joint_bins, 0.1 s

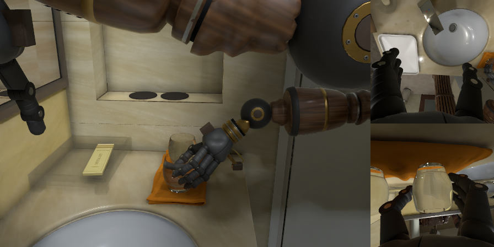R joints -10 4 95 20 -35 -110, 559 -222 55, 77 16 -62, -20 98 0, 77, tips 0 -48 145, 23 39 147, 0 47 147, -23 42 147. L joints 54 0 62 0 -115 90, 700 236 313, 0 0 -100, 0 -100 0, 126, tips 0 76 145, 23 -74 147, 0 -74 147, -23 -74 147. Torso joints 905. Camera 484 522 445, 8 -94 -33, -100 -9 0

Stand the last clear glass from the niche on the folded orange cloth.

128 128 128 128 128 128 126 128 128 128 128 128 128 128 128 128 128 128 128 128 128 127 128 128 128 255 128 128 128 128 128 128 128 128 128 128 128 128 128
